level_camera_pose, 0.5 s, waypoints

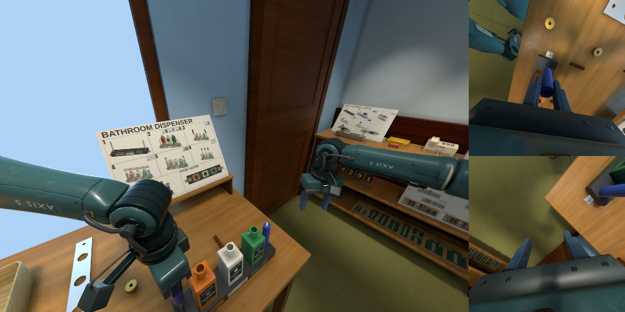R 267 393 393, 1 100 0, -100 1 -5, 63. L -126 372 165, 1 100 1, -71 0 70, 23. Base. Camera 546, 0 46 89, 100 0 0
R567598348501600500400501495063 L469593291501600501429500570023 B500500500

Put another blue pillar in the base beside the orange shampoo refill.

L469595291501600501429499571000
